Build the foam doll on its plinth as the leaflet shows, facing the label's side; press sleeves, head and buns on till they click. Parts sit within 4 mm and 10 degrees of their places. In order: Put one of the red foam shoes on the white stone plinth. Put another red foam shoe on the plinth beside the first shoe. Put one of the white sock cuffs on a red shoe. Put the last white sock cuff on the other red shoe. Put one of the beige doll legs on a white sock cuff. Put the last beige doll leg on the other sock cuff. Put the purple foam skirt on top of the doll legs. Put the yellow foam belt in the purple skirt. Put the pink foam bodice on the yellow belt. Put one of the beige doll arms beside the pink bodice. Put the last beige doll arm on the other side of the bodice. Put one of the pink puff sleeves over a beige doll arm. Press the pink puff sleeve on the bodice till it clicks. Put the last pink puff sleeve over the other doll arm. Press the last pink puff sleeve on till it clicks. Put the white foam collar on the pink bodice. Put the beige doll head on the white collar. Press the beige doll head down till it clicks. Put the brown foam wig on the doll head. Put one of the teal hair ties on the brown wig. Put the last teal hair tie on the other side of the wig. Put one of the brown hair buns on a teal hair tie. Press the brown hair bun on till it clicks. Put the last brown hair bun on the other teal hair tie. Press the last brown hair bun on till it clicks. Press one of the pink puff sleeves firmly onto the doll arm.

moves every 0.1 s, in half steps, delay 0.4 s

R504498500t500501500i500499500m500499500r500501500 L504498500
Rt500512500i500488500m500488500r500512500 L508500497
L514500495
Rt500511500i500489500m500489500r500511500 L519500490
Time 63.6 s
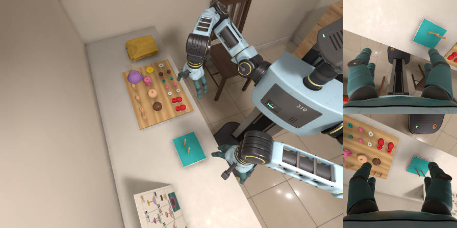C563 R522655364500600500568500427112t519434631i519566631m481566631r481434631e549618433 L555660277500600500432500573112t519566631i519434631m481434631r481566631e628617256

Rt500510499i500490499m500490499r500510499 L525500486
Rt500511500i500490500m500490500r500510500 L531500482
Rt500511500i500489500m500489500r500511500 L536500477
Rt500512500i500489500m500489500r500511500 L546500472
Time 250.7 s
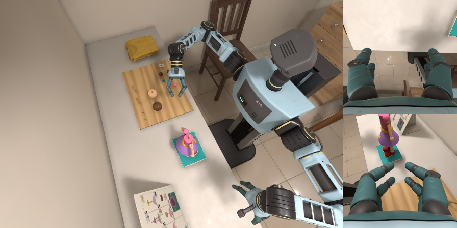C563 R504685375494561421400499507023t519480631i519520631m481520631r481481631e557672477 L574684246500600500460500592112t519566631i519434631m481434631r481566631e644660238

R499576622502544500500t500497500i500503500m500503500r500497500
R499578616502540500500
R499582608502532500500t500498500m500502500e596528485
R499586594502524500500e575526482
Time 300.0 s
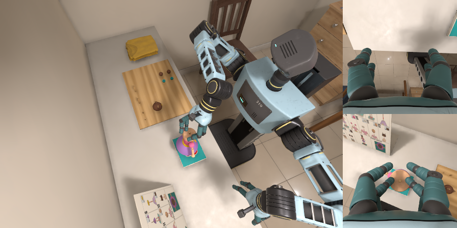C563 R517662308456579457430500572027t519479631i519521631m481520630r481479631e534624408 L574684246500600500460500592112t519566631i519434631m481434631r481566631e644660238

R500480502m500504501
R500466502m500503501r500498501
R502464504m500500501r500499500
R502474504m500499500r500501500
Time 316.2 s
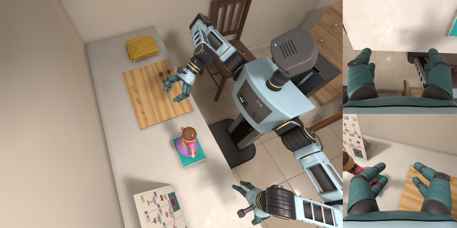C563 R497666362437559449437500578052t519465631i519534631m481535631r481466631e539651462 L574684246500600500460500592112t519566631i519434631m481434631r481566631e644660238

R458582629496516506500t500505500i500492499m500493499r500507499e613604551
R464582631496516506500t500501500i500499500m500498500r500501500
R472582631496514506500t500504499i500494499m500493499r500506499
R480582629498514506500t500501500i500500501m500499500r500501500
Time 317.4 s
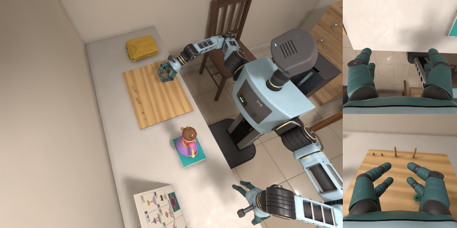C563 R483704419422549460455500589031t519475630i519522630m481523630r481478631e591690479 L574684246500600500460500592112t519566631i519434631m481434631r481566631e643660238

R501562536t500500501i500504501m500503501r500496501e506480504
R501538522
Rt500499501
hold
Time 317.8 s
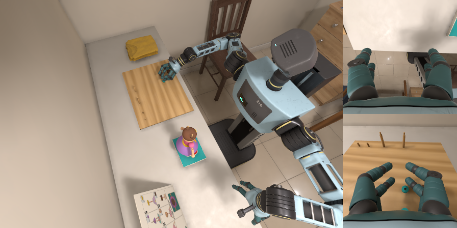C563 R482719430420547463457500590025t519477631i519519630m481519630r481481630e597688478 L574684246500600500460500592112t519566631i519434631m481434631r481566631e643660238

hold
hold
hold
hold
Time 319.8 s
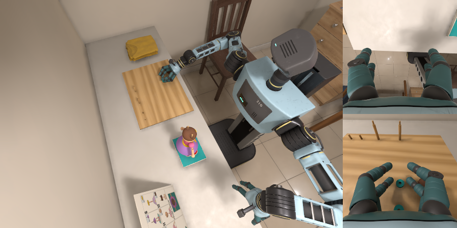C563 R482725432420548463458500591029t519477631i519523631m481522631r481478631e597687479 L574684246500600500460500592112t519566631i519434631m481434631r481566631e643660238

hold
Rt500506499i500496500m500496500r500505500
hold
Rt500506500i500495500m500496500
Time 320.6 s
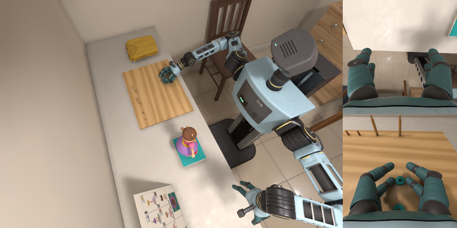C563 R483728432420548463458500591020t519483631i519519631m481519631r481481631e597688479 L574684246500600500460500592112t519566631i519434631m481434631r481566631e643660238

hold
Rt500501500
hold
hold
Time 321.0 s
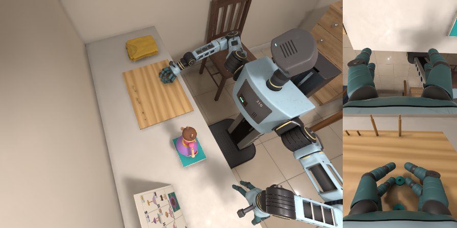C563 R483728432420548463458500591014t519485630i519516630m481517630r481483631e597688479 L574684246500600500460500592112t519566631i519434631m481434631r481566631e643660238

R502480500
R502458498500498500500t500498501i500501501m500499501r500501500e504490502
R504424484500492500500e502482504
R509402464500486500500m500498501e498480506
R518394436500476500500r500502500e488478508
R523400411500468500500m500497500e474482509
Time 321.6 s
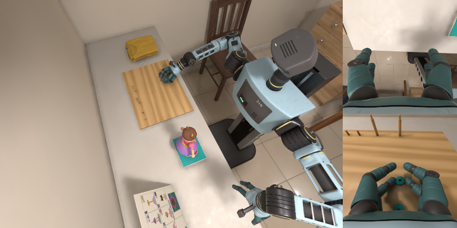C563 R483727432420548463458500591013t519486630i519515630m481517630r481483631e597687479 L574684246500600500460500592112t519566631i519434631m481434631r481566631e643660238

R527406393500460500500m500497499e458488509
R529410385500456502500r500503500
R531412383498454502500
R531414383498454500500m500497499
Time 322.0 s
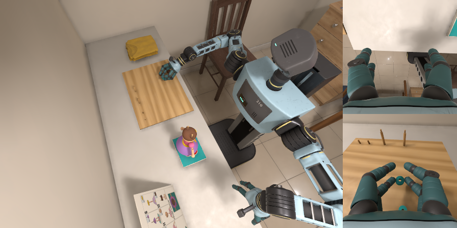C563 R484713426424548457451500587016t519484631i519516631m481518632r481482631e596684480 L574684246500600500460500592112t519566631i519434631m481434631r481566631e643660238

R531414381498454500500r500504499e410486501
R529414381498456500500m500497499
R529414381498456502500r500504498
R529414381498456502500
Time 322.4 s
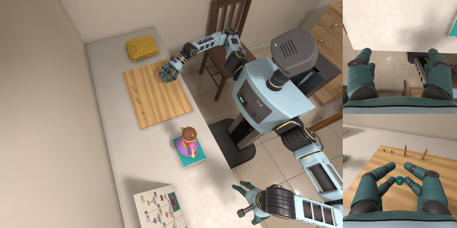C563 R489697406437548439430500571016t519484631i519516631m481517632r481483632e587682481 L574684246500600500460500592112t519566631i519434631m481434631r481566631e643660238

R531414381500454500500m500497498
R531412381500456500500
R531412381498456500500m500496498
R531412381498456500500
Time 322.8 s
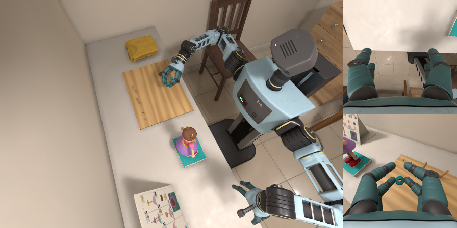C563 R493685389451548427417500555016t519484631i519516631m481517632r481483632e570677480 L574684246500600500460500592112t519566631i519434631m481434631r481566631e643660238

R531414381498456502500r500504498
R531414381498456502500
R531416381498456502500m500496499e410428415
R533416381498458500500e419428406
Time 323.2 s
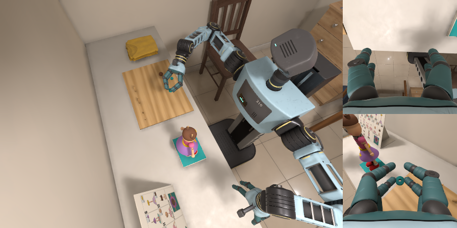C563 R498671369471549418406500534016t519484631i519516631m481517631r481483631e552668474 L574684246500600500460500592112t519566631i519434631m481434631r481566631e643660238

R535424379498462500500e429430400
R538436377498466500500r500505499
R542454377498474502500
R544468377496480502500
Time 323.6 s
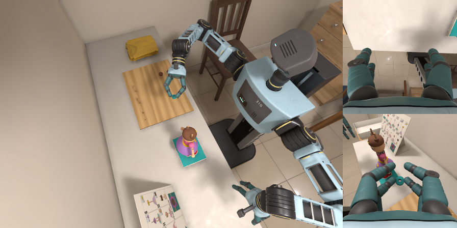C563 R503658350492549413400500510016t519484631i519516631m481517631r481483631e537656461 L574684246500600500460500592112t519566631i519434631m481434631r481566631e644660238

R545484381
R545496387498494500500m500495500e477464411
R539504407498498500500e486470428
R530504431
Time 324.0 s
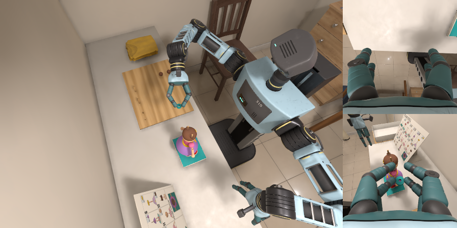C563 R509648330508549413400500491016t519484631i519516631m481517631r481484631e527647444 L574684246500600500460500592112t519566631i519434631m481434631r481566631e644660238

R519504461r500505499
R508502484m500495498
hold
hold
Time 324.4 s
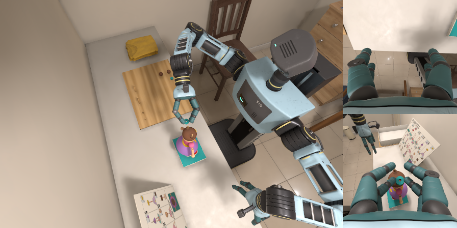C563 R517647311512548413401500487016t519484631i519516631m481517632r481484631e524642432 L574684246500600500460500592112t519566631i519434631m481434631r481566631e644660238

hold
Rm500495498
hold
hold
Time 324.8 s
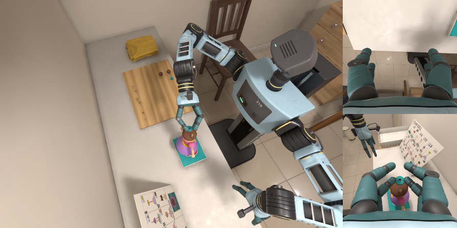C563 R518648309511548413401500487016t519484631i519516631m481516632r481483631e524641430 L574684246500600500460500592112t519566631i519434631m481434631r481566631e644660238

R500500506
hold
Rr500506498
Rm500496498
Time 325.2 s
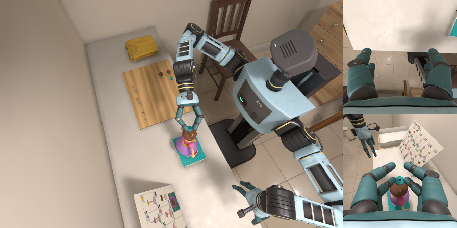C563 R517648309511548413401500487016t519484631i519516631m481516631r481483631e524641430 L574684246500600500460500592112t519566631i519434631m481434631r481566631e644660238

hold
hold
hold
hold
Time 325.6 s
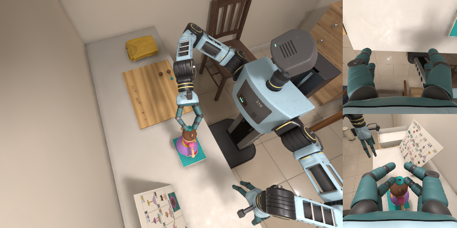C563 R517648309511548413401500487016t519484631i519516631m481516631r481483631e524641430 L574684246500600500460500592112t519566631i519434631m481434631r481566631e644660238

hold
R502502512
R499504520
R497506526r500506498
R497506526m500495499
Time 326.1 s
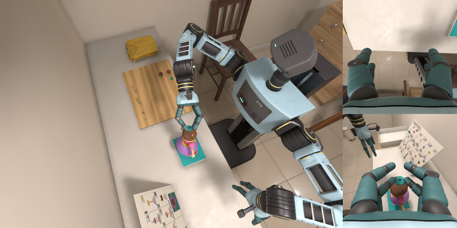C563 R517648309511548413401500487016t519484631i519516631m481516631r481484631e524641430 L574684246500600500460500592112t519566631i519434631m481434631r481566631e644660238

R497510518
R500514510
R502520506m500495499
R502522504
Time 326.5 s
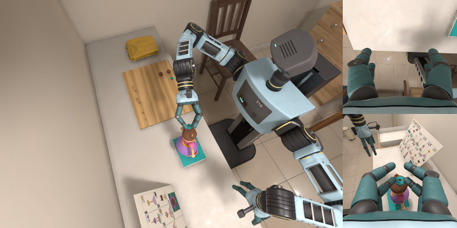C563 R517649312511548413401500487016t519484631i519516631m481516631r481484631e524643433 L574684246500600500460500592112t519566631i519434631m481434631r481566631e644660238

R502522502
R502522502
R502520502
R502518502
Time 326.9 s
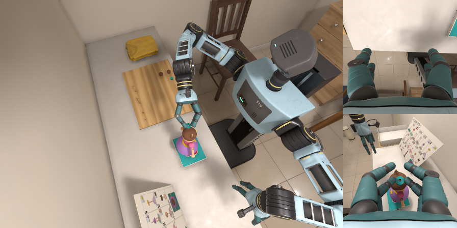C563 R517652314511548413401500487016t519484631i519516631m481517631r481484631e524644435 L574684246500600500460500592112t519566631i519434631m481434631r481566631e644660238

hold
hold
hold
hold
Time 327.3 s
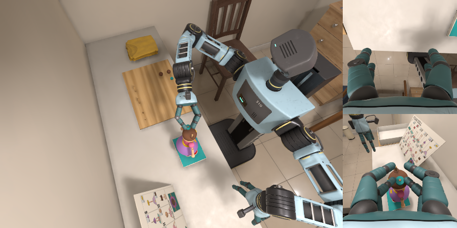C563 R517655313511548413401500487016t519484631i519516631m481517631r481484631e524645435 L574684246500600500460500592112t519566631i519434631m481434631r481566631e644660238

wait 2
Rt500494500i500506500m500500499r500500498
Rt500492500i500508500m500504499r500497498
Rm500505499r500495498
Rm500506499r500495499
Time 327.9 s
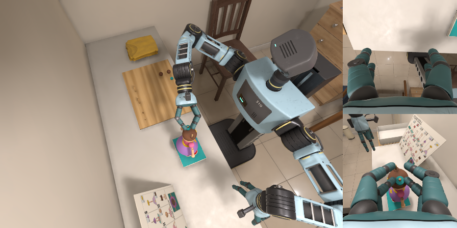C563 R517656313511548413401500487016t519484631i519516631m481517631r481484631e524646435 L574684246500600500460500592112t519566631i519434631m481434631r481566631e644660238

Rm500505500r500495501
hold
R500496504
R500480504m500501501
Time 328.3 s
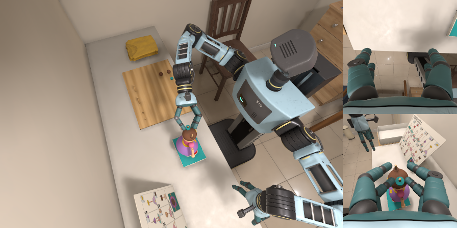C563 R517656313511548413401500487031t519476631i519523631m481521630r481480629e524646435 L574684246500600500460500592112t519566631i519434631m481434631r481566631e644660238

R498464512r500499501
R487456542
R472460577e517508548
R461478609500502500500e526522575
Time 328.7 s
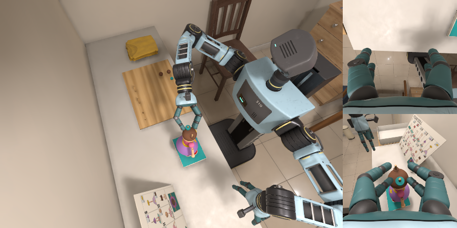C563 R516655314511548413401500487032t519476631i519524631m481524631r481477630e524646435 L574684246500600500460500592112t519566631i519434631m481434631r481566631e644660238

R456498629500506500500
R460522637500514500500
R466538637500520500500m500499500
R476554635500528500500
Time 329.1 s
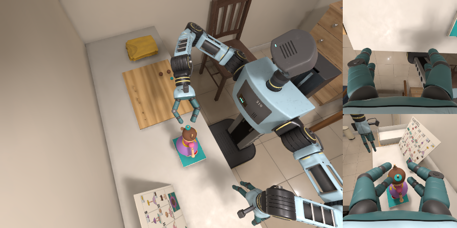C563 R513649322511548413401500488032t519476631i519524631m481524631r481476631e526646441 L574684246500600500460500592112t519566631i519434631m481434631r481566631e644660238

R484566632502536500500
R488576628502540500500
R490578626502542500500t500501500r500501500
R492580626502542498500
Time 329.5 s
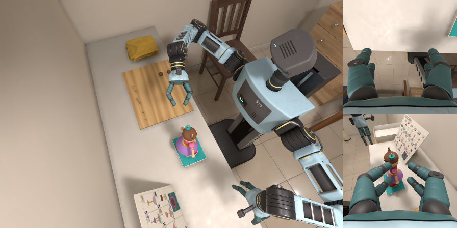C563 R507654344502547412400500498032t519476631i519524631m481524631r481476631e534655458 L574684246500600500460500592112t519566631i519434631m481434631r481566631e644660238

R492580626502544498500
R492582626502544498500e633576554
R492582624502544500500i500499500e637572540
R492580624502542500500e635568524
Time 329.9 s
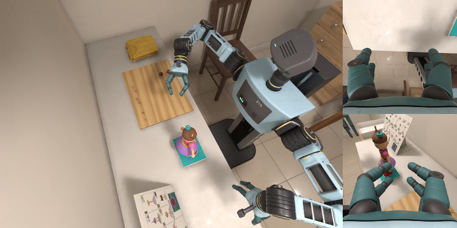C563 R504665364482547413402500520031t519477631i519524631m481524631r481476631e550667473 L574684246500600500460500592112t519566631i519434631m481434631r481566631e644660238

R492582624502542500500e636560510
R492580624502544500500
R492580624502544498500m500499500
R492580624502544498500
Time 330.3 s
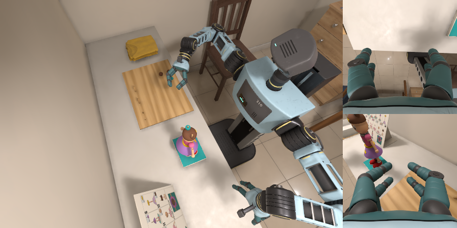C563 R502678384462546420410500543030t519477631i519523631m481524631r481477631e572678481 L574684246500600500460500592112t519566631i519434631m481434631r481566631e644660238

R492580624502544498500e615524475
R492582624502544500500e605522469
R493582620500542500500e591506471
R493586612500536500500e571476480
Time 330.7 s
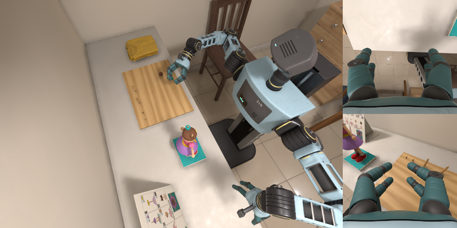C563 R500692406443547433424500565030t519477631i519523631m481523631r481477631e593685480 L574684246500600500460500592112t519566631i519434631m481434631r481566631e643660238

R493590600502528500500e550450493
R496594586502520500500e526454499
R496594574e510464504
R496580558e498484504
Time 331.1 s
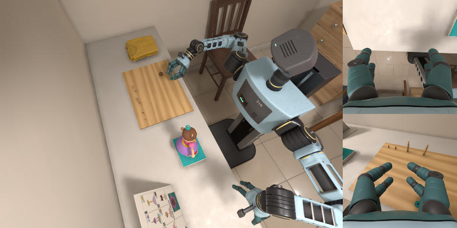C563 R498704423430546445438501579030t519477631i519523631m481523631r481477631e609687475 L574684246500600500460500592112t519566631i519434631m481434631r481566631e643660238

R499562542e494486506
R499538526e492494504
Re496496502
R502508504
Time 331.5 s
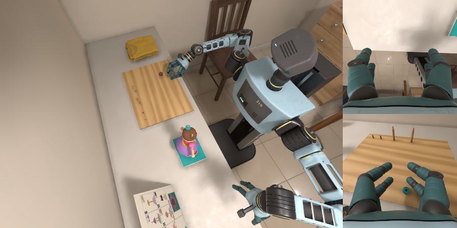C563 R497718435426546451445500583030t519477631i519523631m481523631r481477631e612682476 L574684246500600500460500592112t519566631i519434631m481434631r481566631e643660238

hold
hold
hold
hold
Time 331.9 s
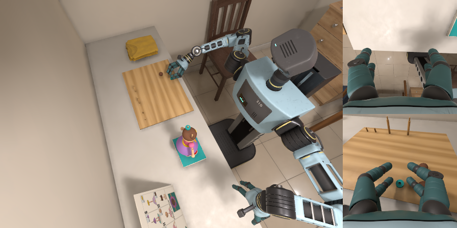C563 R496723438426546451445500584030t519477631i519523631m481523631r481477631e611681476 L574684246500600500460500592112t519566631i519434631m481434631r481566631e643660238

hold
hold
R502498498
hold
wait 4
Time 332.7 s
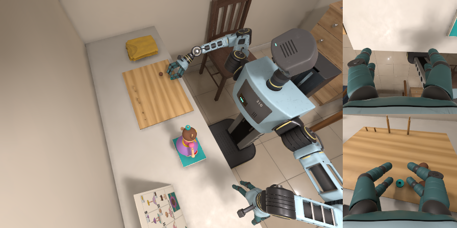C563 R497723438426547452445500584030t519477631i519523631m481523631r481477631e611681476 L574684246500600500460500592112t519566631i519434631m481434631r481566631e643660238

hold
R500512502500502500500
R500522502
R500528502
R500528500
hold
R502510500
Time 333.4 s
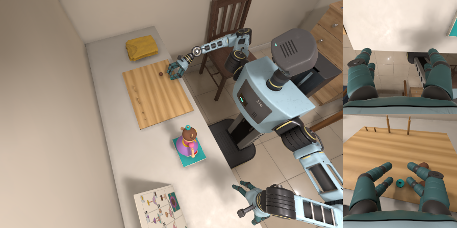C563 R496725438426547452446500584030t519477631i519523631m481523631r481477631e611681476 L574684246500600500460500592112t519566631i519434631m481434631r481566631e643660238

hold
Rt500505500i500495500m500495500r500505500
hold
Rt500505500m500494500r500506500
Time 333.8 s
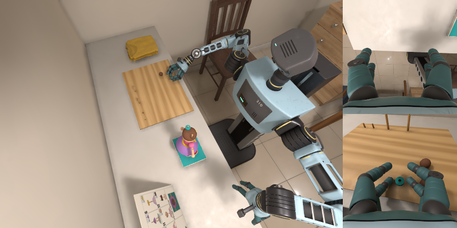C563 R496728438426546452446500584030t519477631i519523631m481523631r481477631e610683476 L574684246500600500460500592112t519566631i519434631m481434631r481566631e643660238

Rt500501500i500499500m500498500r500502500
Rt500503499i500496499m500495498r500506498
Rt500503499i500496499m500495498r500506498
Ri500496499
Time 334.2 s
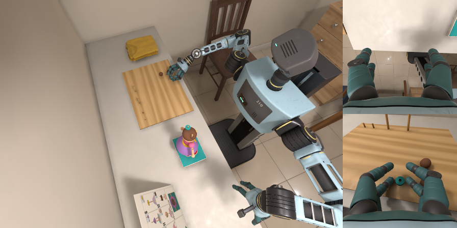C563 R497728438426546452446500584021t519481631i519519631m481519631r481479632e610683476 L574684246500600500460500592112t519566631i519434631m481434631r481566631e643660238

hold
Rt500501500
hold
hold
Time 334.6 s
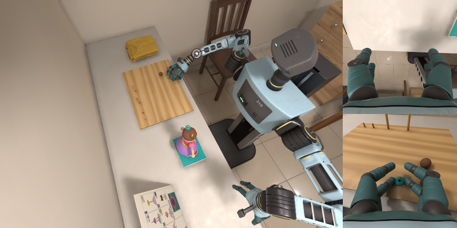C563 R497728438426547452446500584015t519484630i519515630m481516630r481481631e610683476 L574684246500600500460500592112t519566631i519434631m481434631r481566631e643660238

R500482500
R500460498
R500428484500496500500
R503406466500490500500
R508398436500480500500e488468508
R509402410500472500500
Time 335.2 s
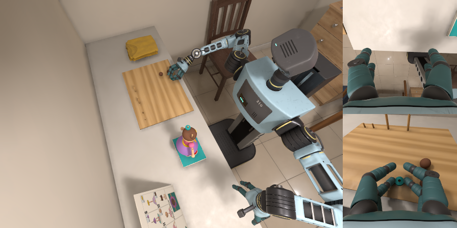C563 R496725438426547452446500584013t519485630i519515630m481516630r481482631e610681476 L574684246500600500460500592112t519566631i519434631m481434631r481566631e643660238

R511410392500466500500
R511414384500464502500
R511418380498462502500
R511418378498462502500
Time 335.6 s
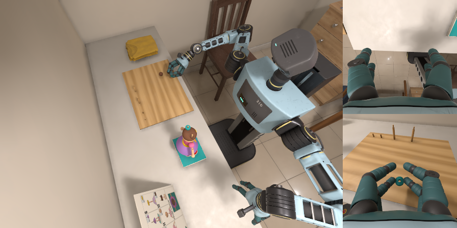C563 R497711430430547446439500579013t519485630i519515630m481516630r481482631e609675477 L574684246500600500460500592112t519566631i519434631m481434631r481566631e643660238

R513418378498462500500
R513418378498462500500e398498513
R513418380498462500500
R513418380498462502500
